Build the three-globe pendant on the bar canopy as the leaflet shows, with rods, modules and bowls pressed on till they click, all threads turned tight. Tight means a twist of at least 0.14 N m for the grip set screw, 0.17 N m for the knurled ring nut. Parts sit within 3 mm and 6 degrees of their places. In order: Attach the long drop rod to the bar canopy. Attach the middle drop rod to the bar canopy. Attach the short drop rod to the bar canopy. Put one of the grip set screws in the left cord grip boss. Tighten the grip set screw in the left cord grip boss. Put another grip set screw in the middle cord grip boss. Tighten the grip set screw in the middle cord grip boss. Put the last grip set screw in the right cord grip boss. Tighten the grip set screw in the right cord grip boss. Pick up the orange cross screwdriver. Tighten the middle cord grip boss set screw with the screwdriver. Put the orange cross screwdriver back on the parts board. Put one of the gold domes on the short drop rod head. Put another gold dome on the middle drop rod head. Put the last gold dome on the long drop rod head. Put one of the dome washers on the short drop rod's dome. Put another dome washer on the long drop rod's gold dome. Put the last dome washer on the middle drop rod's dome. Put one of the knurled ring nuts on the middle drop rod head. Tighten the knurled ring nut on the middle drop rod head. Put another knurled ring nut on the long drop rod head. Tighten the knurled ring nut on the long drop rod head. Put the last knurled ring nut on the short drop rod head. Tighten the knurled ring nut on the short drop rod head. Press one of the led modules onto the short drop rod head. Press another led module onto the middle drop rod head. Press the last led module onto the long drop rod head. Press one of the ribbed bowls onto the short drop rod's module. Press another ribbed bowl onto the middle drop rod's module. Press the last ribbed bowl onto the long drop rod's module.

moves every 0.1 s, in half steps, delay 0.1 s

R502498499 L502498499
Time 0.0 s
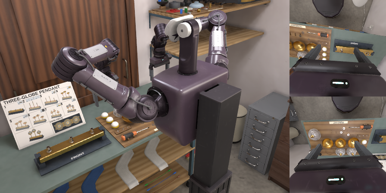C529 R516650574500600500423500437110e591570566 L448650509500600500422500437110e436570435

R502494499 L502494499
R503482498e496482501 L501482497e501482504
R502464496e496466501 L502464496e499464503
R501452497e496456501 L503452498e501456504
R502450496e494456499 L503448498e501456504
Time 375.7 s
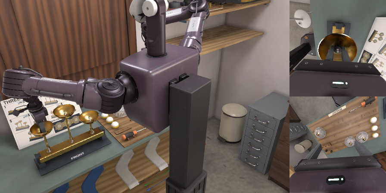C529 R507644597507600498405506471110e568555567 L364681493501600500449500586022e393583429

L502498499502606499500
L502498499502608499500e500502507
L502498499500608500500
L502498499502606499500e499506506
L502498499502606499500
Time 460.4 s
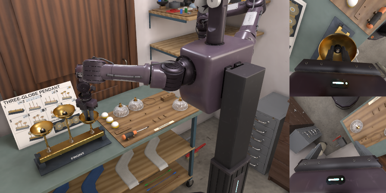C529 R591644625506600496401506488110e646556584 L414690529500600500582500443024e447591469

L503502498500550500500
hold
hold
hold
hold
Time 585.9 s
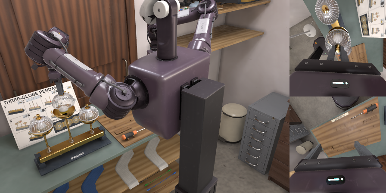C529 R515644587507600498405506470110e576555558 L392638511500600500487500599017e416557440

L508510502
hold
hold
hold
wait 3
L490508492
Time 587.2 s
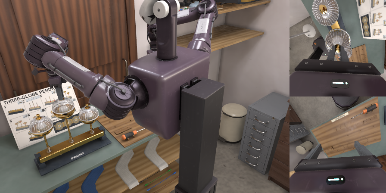C529 R515644587507600498405506470110e576555558 L389644511500600500487500599017e414560441

L501508497
hold
hold
L502506496
L502514496
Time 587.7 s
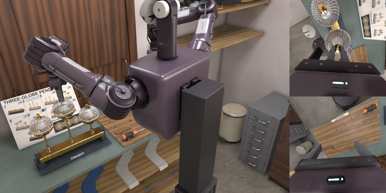C529 R515644587507600498405506470110e576555558 L389646511500600500487500599017e413561440

L502520496
L501526497
L499526496
L499526496499500498500
hold
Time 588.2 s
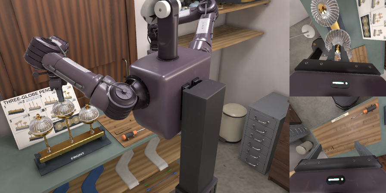C529 R516644587507600498405506470110e576555558 L389647511499600501486499599017e413562441

hold
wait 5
L502510496
L502498496
L502494496
L502494496
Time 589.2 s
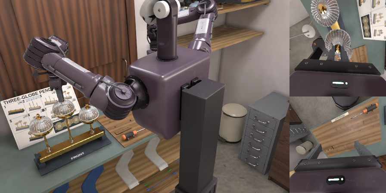C529 R515644588507600498405506470110e576555558 L389647511500600500486500599017e413562441

hold
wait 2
L502498496
L502500496
L502502496
hold
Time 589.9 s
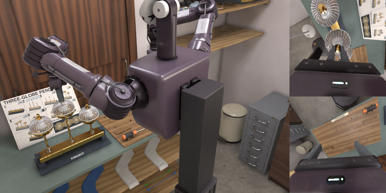C529 R515644587507600498405506470110e576555557 L389647511500600500486500599017e413562440

L501502497
hold
hold
L501502497500500500516
hold
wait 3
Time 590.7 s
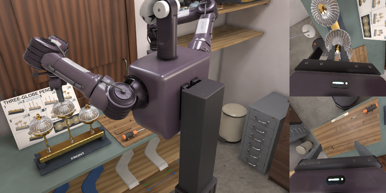C529 R515644587507600498405506470110e576555558 L389647511500600500486500599017e413562440

hold
hold
hold
hold
L501478494
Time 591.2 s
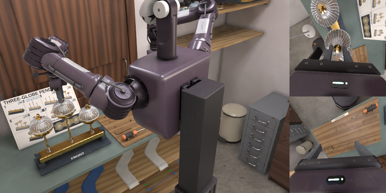C529 R515644587507600498405506470110e576555558 L389647511500600500486500599033e413562440

L503456493
L508446487e517472496
L515444476e516468485
L529446457e516460463
L542452439e513462444
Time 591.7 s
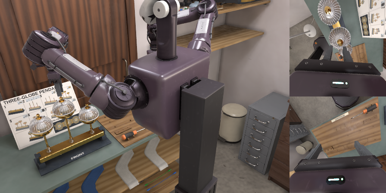C529 R515644588507600498405506470110e576555558 L392635508500600500486500599033e415556437

L546460432e515468435
L544466433e518472440
L536476445e513482454
L525484462
L514492481
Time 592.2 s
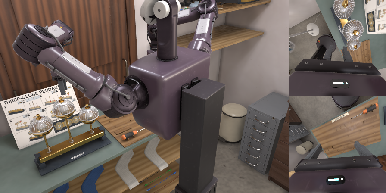C529 R515644587507600498405506470110e576555558 L404625491500600500486500599033e420547417

hold
hold
hold
hold
hold
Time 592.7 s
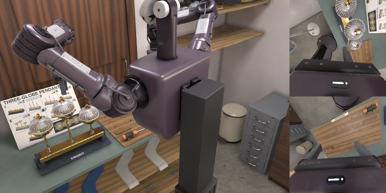C529 R515644587507600498405506470110e576555558 L404625491500600500486500599033e420547417

hold
hold
hold
hold
hold
hold
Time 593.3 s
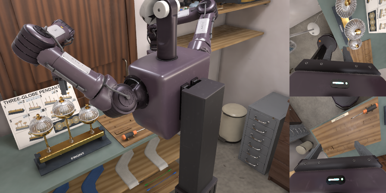C529 R515644587507600498405506470110e576555558 L404625491500600500486500599033e420547417

hold
hold
hold
hold
hold
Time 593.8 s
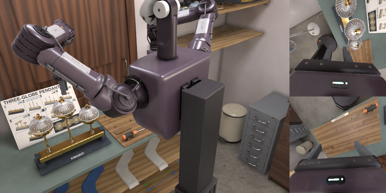C529 R515644587507600498405506470110e576555558 L404625491500600500486500599033e420547417

hold
hold
hold
hold
hold
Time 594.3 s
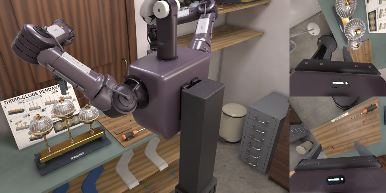C529 R515644587507600498405506470110e576555558 L404625491500600500486500599033e420547417

done
